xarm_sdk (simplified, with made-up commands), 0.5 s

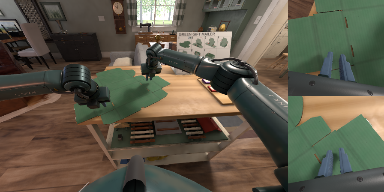R 671 -74 888, 45 5 -89, 12 -99 1, 16. L 446 171 886, 44 7 -90, 13 -99 -1, 16. Base. Camera 114 -6 1202, 77 -5 -64, -6 -100 0
right.set_servo_cartesian([671.5, -73.9, 888.4, 179.5, -26.8, 7.1])
right.set_gripper_position(120)
left.set_servo_cartesian([445.7, 170.8, 886.5, -179.5, -26.5, 7.3])
left.set_gripper_position(127)
base.move(0.0, 0.0, 0.0)

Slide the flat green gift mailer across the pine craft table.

right.set_servo_cartesian([669.9, -69.0, 863.5, 179.5, -26.8, 7.1])
left.set_servo_cartesian([443.5, 170.1, 861.5, -179.5, -26.5, 7.3])
base.move(0.0, 0.1, 0.0)
